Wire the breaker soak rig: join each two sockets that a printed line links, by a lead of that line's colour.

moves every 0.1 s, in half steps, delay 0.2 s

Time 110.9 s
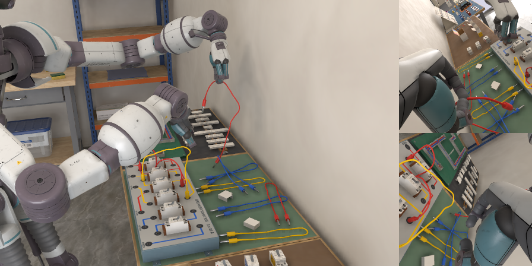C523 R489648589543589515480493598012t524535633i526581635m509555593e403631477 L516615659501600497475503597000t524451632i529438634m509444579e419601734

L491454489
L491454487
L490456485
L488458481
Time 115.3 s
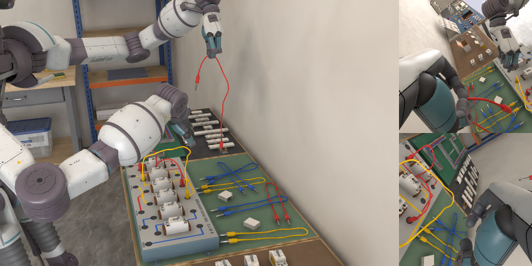C523 R489648589543589515480493598012t524535633i526581635m509555593e403631477 L509591650501600497475504597000t524451632i529438634m509444579e425593730

hold
L500500496
L498506478
L496510458
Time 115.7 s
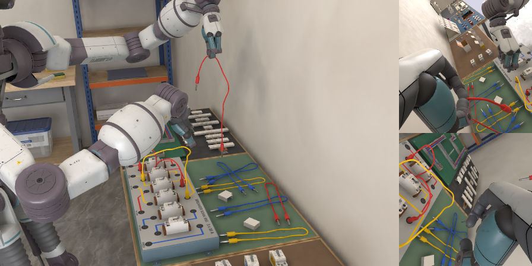C523 R489648589543589515480493598012t524535633i526581635m509555593e403631477 L509591650501600497475504597000t524451632i529438634m509444579e425594730

L497514446
L496514444
R500500500 L496516442
L494514442
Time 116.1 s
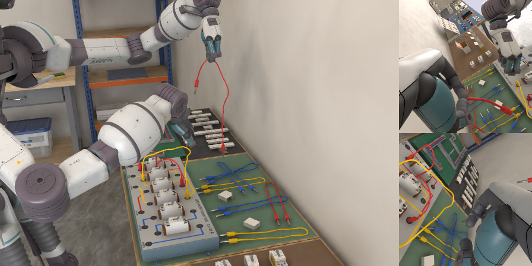C523 R489648589543589515480493598012t524535633i526581635m509555593e403631477 L509593639501600497475503597000t524451632i529438634m509444578e428596726

L494514444
R502502504 L496516444e516506480
R519518514 L501520446e516506480
R537536528 L505526449
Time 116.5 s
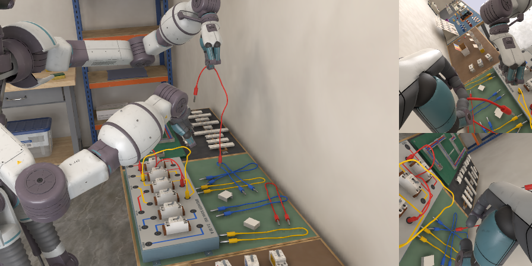C523 R489648589543589515480493598012t524535633i526581635m509555593e403631477 L508597627501600497475503597000t524451632i529438634m509444578e432598721

R550552539 L515538464
R559558546 L522546484
R561560548500500500500 L532546503
R559560548 L537540512
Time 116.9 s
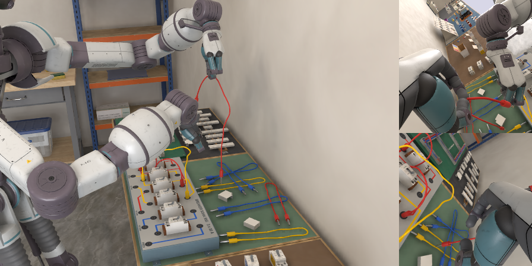C523 R499659597543589516480493598012t524535633i526581635m509555593e408634488 L510605618501600497475503597000t524451632i529438634m509444578e435601717

R557560549 L542534516
R557562547 L546530518
R557564545 L550526519
R552566541 L548524521
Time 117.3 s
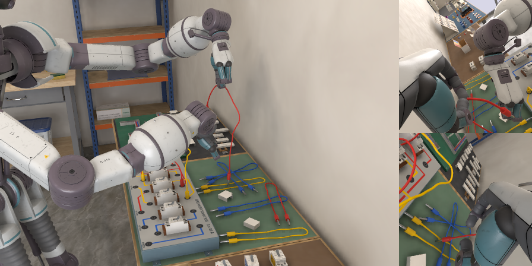C523 R513672607542589516479493598012t524535633i526581635m509555593e414637503 L519612622501600496475504597000t524451632i529438634m509444578e436604714

R535560527e511508549 L542518518
R515550513e503510526 L529512513
R504528502 L515504505
R498510500
